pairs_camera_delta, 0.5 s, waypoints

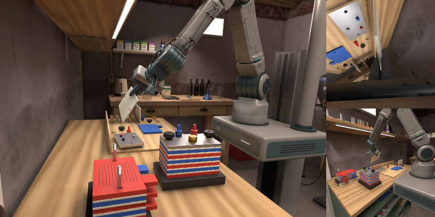R -113 -57 795, -62 43 65, -78 -45 -45, 3. Base. Camera 1180, 4 -98 -17

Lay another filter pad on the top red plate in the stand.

position x=+28 y=+53 z=-193 rotation rx=-11.9 ry=-8.0 rz=+25.2 grip=-3 | base forward=+0 left=+0 turn_left=+0.0
